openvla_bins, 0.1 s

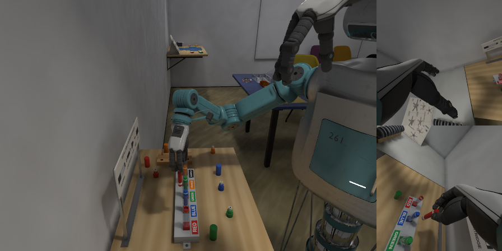R -28 133 775, 0 90 43, -34 41 -85, 6, tips 15 36 125, 24 57 125, 7 58 125. L 189 -90 380, 1 90 43, 85 -23 47, 96, tips 15 12 123, 21 -106 124, 4 -106 125. Base. Camera 1465, -1 -90 -43

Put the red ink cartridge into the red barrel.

132 135 113 128 128 128 0 128 128 128 128 128 128 128 127 128 128 128 128 128 128 128 255 128 128 128 128 128 128 128 128 128 128 128 128
